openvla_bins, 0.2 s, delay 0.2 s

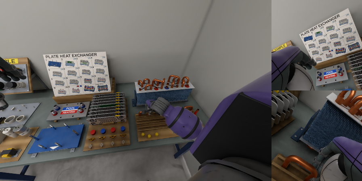R 90 147 654, 0 72 69, -12 -69 72, 16, tips 15 32 124, 24 63 125, 6 62 125, -10 40 66. L -322 -6 243, 0 72 70, 45 62 -64, 96, tips 15 12 123, 21 -106 124, 4 -106 125, -13 -107 122. Base. Head -27 44. Camera 609, 0 -72 -70

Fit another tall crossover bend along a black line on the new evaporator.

128 128 128 128 128 128 5 128 131 128 128 126 128 128 125 128 128 128 128 128 128 128 128 128 128 255 128 128 128 128 128 128 128 128 128 128 128 128 128 128 128 128 128
